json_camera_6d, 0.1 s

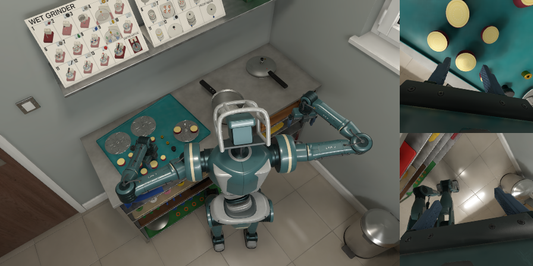R 538 -48 1568, 7 56 83, 100 -9 -2, 110. L -269 165 1669, 8 56 82, 40 -77 49, 62. Base. Camera 1498, -7 -56 -82
{"right": {"position": [0.538, -0.048, 1.568], "rotation": [-0.066, -0.823, 0.565, 0.995, -0.094, -0.021], "gripper": 0.110}, "left": {"position": [-0.269, 0.165, 1.669], "rotation": [-0.912, -0.295, 0.286, 0.404, -0.773, 0.490], "gripper": 0.062}, "base": [0.000, 0.000, 0.000]}

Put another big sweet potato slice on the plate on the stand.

{"right": {"position": [0.538, -0.048, 1.568], "rotation": [-0.066, -0.823, 0.565, 0.995, -0.094, -0.021], "gripper": 0.110}, "left": {"position": [-0.269, 0.168, 1.674], "rotation": [-0.912, -0.295, 0.286, 0.404, -0.773, 0.490], "gripper": 0.062}, "base": [0.000, 0.000, 0.000]}
